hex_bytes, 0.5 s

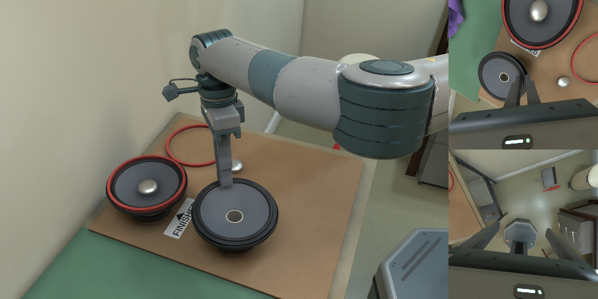R 396 378 1113, 0 100 0, 74 0 67, 128. L -13 621 632, 5 98 -19, -25 19 95, 14. Base. Camera 729, -1 65 76, 100 2 0

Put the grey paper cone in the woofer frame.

80080080080080080000080882485683D8087FFCBB800800800
